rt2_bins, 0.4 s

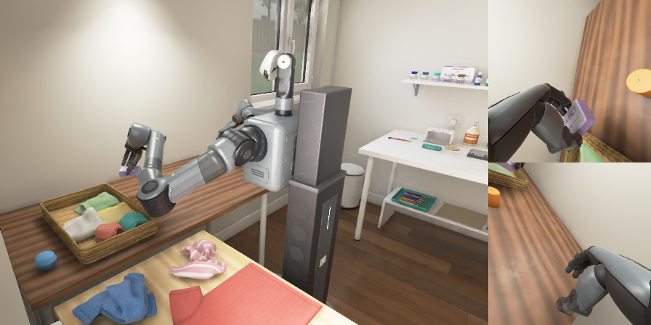R 514 -184 887, -6 -2 -100, 90 42 -7, 50, tips 17 14 124, 27 80 125, 6 80 125, -16 80 121. L 582 333 887, 29 33 -90, -78 63 -2, 46, tips 17 -16 124, 26 -78 124, 6 -79 124, -15 -72 121. Base. Camera -560 910 1378, 61 -70 -36, -75 -66 2

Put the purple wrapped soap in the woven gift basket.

0 128 128 128 128 128 128 122 128 128 128 128 128 128 128 128 128 128 128 128 98 169 122 127 128 182 172 128 128 128 128 128 128 128 128 128 128 128 128 128 128 128
